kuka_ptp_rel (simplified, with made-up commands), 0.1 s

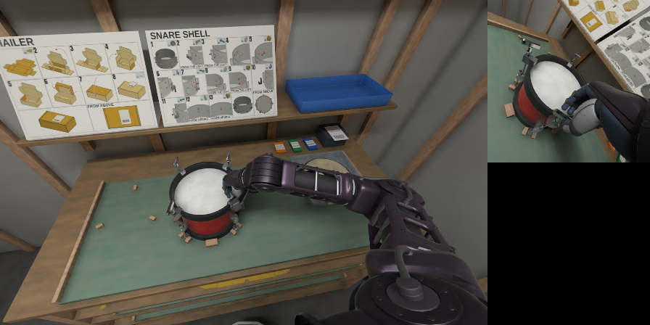R joints 42 53 -53 130 40 -77 45, 440 -129 226, 0 1 -100, 94 34 0, 17, tips 13 25 105, 20 54 106, 5 54 105, -9 35 52, -19 33 48. Torso joints 835. Base. Head -22 46. Camera 125 -33 707, 64 -26 -72, -37 -93 0

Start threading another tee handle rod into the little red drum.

PTP_REL {A1 1.81, A2 0.51, A3 -1.11, A4 0.39, A5 0.94, A6 -0.14, A7 0.80}
GRIP(16.3)
